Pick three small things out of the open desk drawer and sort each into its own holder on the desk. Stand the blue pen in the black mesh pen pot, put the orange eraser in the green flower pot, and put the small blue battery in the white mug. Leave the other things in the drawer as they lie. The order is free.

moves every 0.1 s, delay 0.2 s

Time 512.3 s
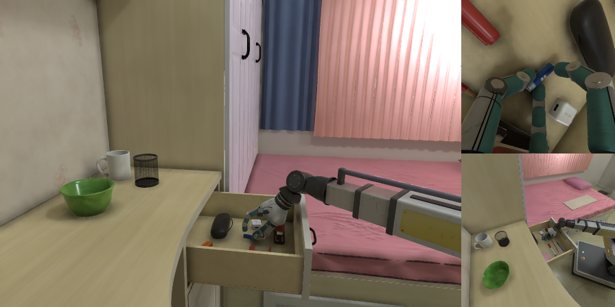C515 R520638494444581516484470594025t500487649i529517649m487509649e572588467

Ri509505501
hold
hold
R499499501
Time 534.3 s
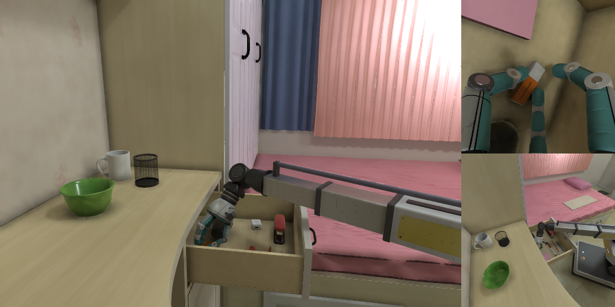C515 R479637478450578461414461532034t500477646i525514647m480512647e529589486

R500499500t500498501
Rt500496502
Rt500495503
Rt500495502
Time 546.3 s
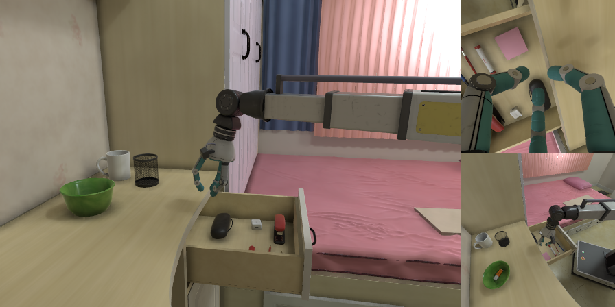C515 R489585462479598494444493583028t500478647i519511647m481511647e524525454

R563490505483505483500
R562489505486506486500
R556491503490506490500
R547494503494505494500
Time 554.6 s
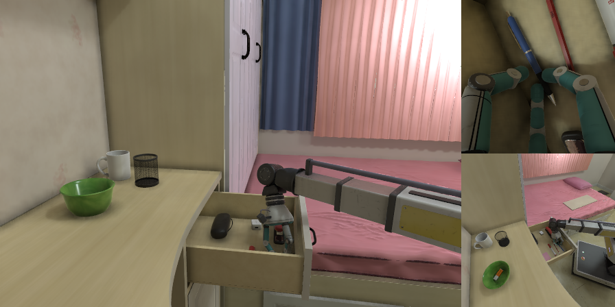C515 R540638465512589456464545582019t500478647i513507646m487506646e551584475

Rm499502500
Ri495497499m499501500
Ri493496497m507496497
Ri493496497m507496497
Ri493496496
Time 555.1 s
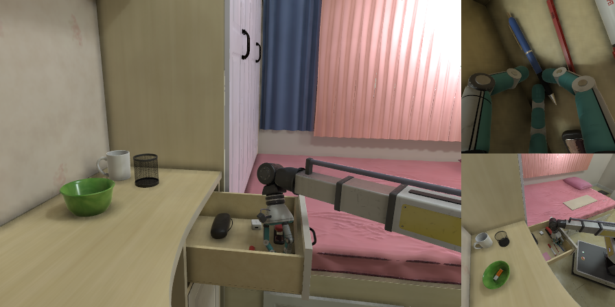C515 R540638464512589456464545582018t500478647i511507647m487508646e551583475

Ri492496496m504498498
hold
hold
Rm505500498
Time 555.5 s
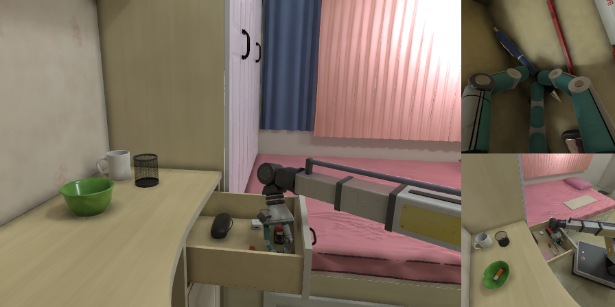C515 R540638464512589456464545582012t500478647i508503645m490504645e551583475

Ri494499497
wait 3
R500498500
R500493500e500493500
R500488500e500488500
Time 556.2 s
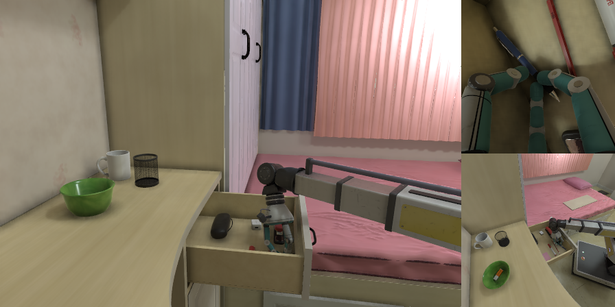C515 R540638464512589456464545582012t500478647i508503645m490503645e551583475

R500483500e500483500
R500479500e500480501
R500475500e500478502
R500472500e499477503
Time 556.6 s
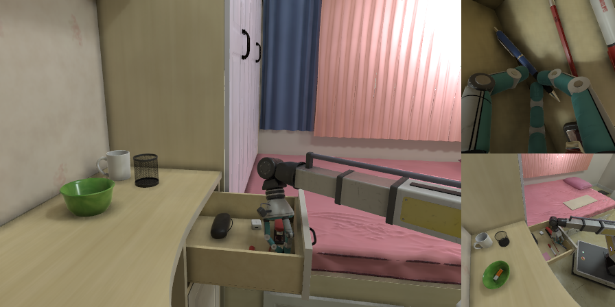C515 R540632464512589456464545582012t500478647i508503645m490503645e551579475

R500471500e499477504
R500471500e499478503
R500473500e500478501
R500472500e500478501
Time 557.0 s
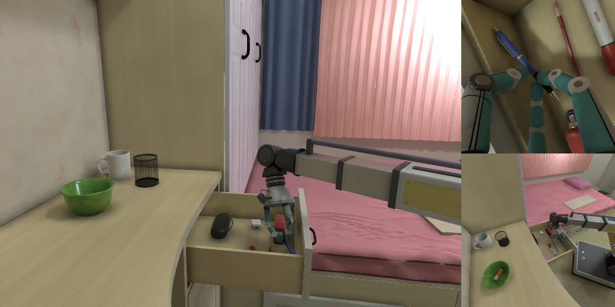C515 R540622464513588454464547581012t500478647i508503645m490503645e550569476

R500472500e500478501
R500472500e500478501
R500473500e500478500
R500473500e500478500
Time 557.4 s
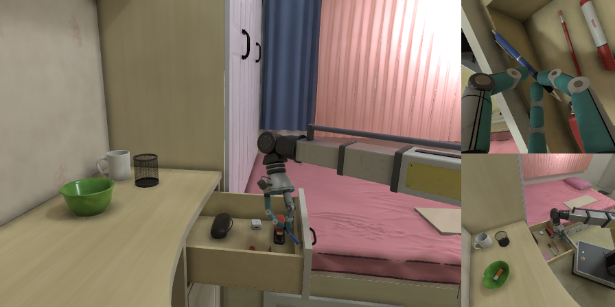C515 R540612464513588454465547581012t500478647i507503645m490503645e550559476

R500473500e500478500
R500473500e500478501
R500473500e500478500
R500472500e500478501
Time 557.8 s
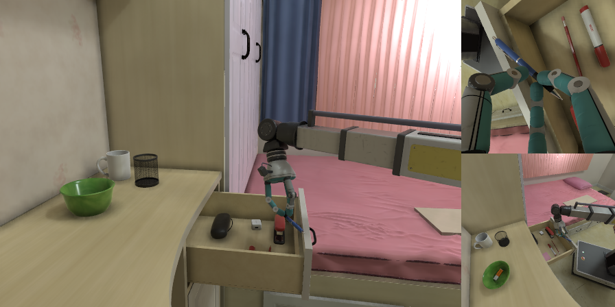C515 R540602464513588454464547581012t500478647i508503645m490504645e550549476

R500473500e500478501
R500473500e500478501
R500473500e500478500
R500472500e500478501
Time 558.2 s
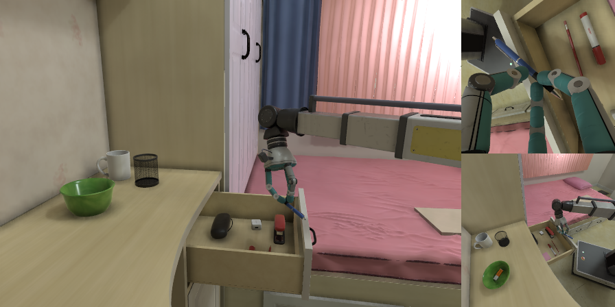C515 R540592464513588454464547581012t500478647i508503645m490504645e550539476

R500473500e500478500
R500473500e500478501
R500474500e500478500
R500477500e501478498
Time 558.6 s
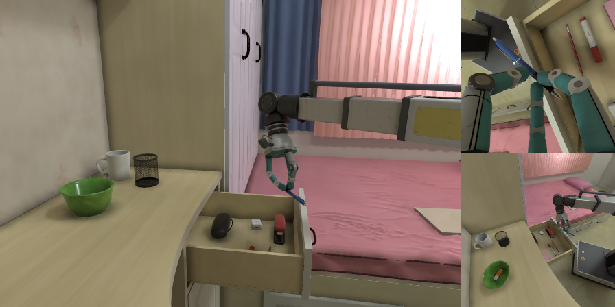C515 R540582464513588454464547581012t500478647i508503645m490504645e550529476

R500482500e501480497
R500488500e501487498
R500495500e500495500
hold
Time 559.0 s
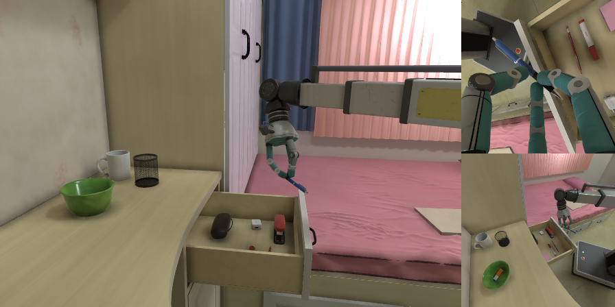C515 R540573464512589456464545582012t500478647i508503645m490504645e551519475

hold
R491504504504499503500
R480507509508499507500
R468510513512498511500
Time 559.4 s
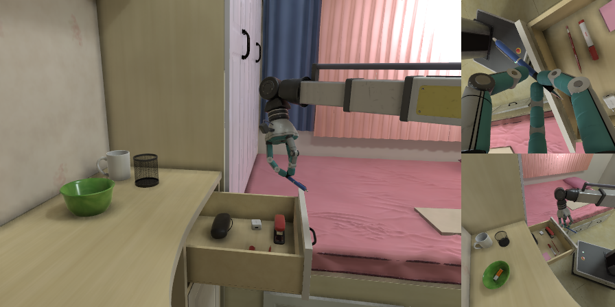C515 R540573465512589456464545582012t500478647i507503645m490504645e551518475

R460511516515497514500
R452510519519496517500
R447506522521496519500
R445499522522495520500
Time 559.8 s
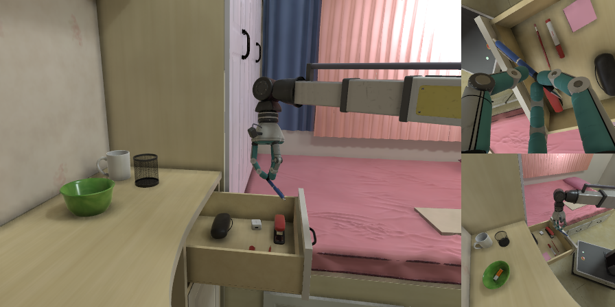C515 R525577471497597474455522587012t500478647i508503645m490504645e546518472

R444494523522494520500
R445488522522494519500
R446483522522494519500
R448478521522494518500
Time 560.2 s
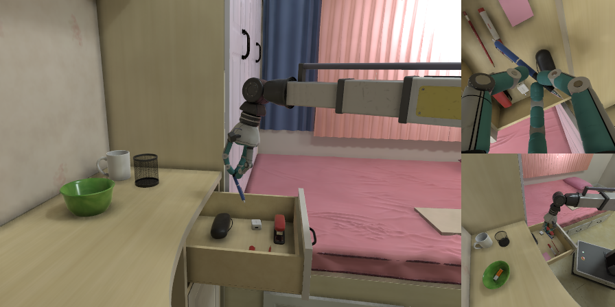C515 R501577482471596504448481583012t500478647i508503645m490504645e539518465

R449475521521494517500
R450472521520494516500
R451469521520494516500
R452468520519494515500
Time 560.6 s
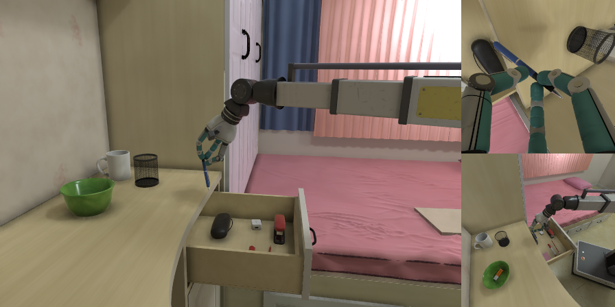C515 R478568491447580527450445567012t500478647i508503645m490504645e532518461

R452467520519494513500
R452468521518495512500
R451470521517495510500
R448479522513495506500
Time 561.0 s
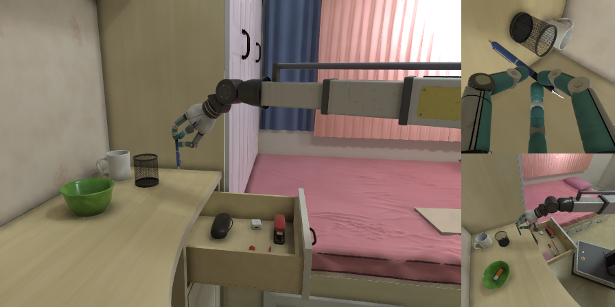C515 R457554501430558542459420544012t500478647i507503645m490504645e522518462

R448492523509495500500
R458513519500497491500
R472529513493499484500
R483534509489500482500
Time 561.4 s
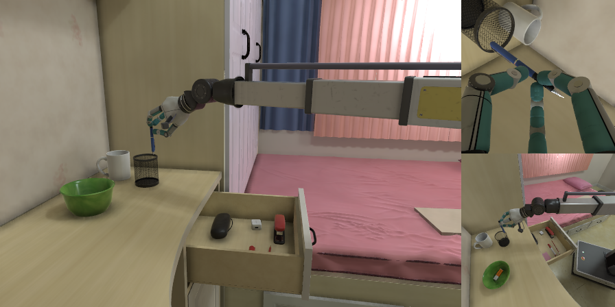C515 R435548510425548545460412527012t500478647i507503645m490504645e505518469

R489531507489500483500
R493524505491500486500
R494518504493500488500
R495514503495500491500
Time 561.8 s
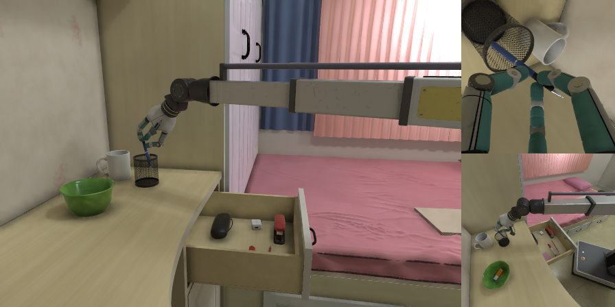C515 R428561514439571536441429538012t500478647i507503645m490504645e488518478

R496510502496500493500
R498505501
hold
hold
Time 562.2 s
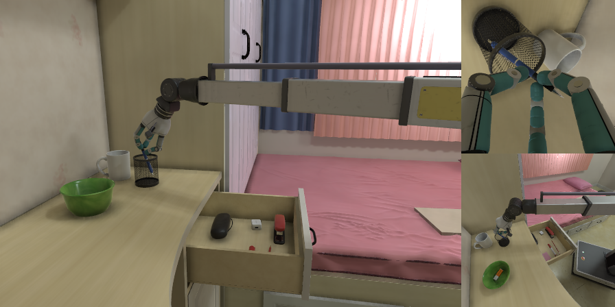C515 R427567515448580531433440543012t500478647i507503645m490504645e480518483

Ri504502500m496502500
hold
hold
Ri503503500m497503500
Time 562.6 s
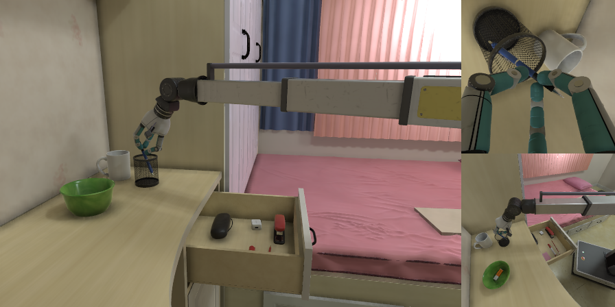C515 R427567515448580531433440543013t500478647i508504644m489504645e479518483

Ri503503500m496504500
Ri504504501m495504501
R500501500i506504502m495504502
Ri506504502
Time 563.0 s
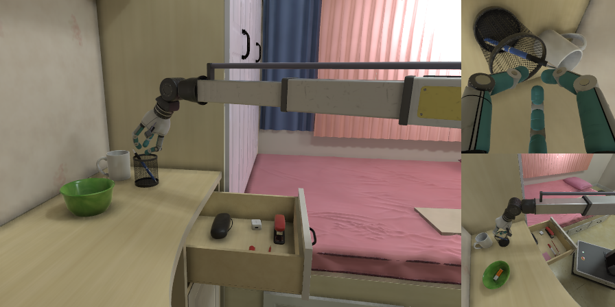C515 R427567515448580531433440543020t500478647i513507645m485508645e479518483

R500500500i505503501
hold
hold
R500496500501500502500t500497500i503502500m497502500
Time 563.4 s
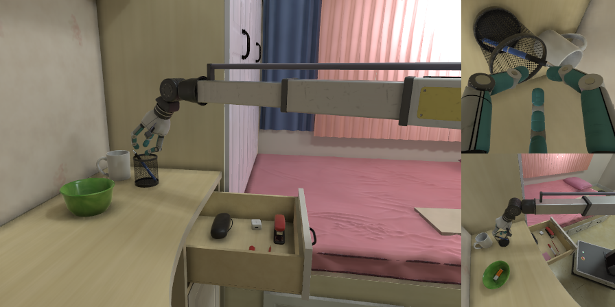C515 R427567515448580531433440543029t500477647i519511646m481511647e480518483

R501493500502500504500t500494500i506503500m494503500
R503490499504500507500t500491500i508505500m492505500
R505487497505500508500t500489500i509505500m491505500
R511483493506500510500t500489500i510506500m490506500
R517479490507500512500t500489500i510506500m490506500
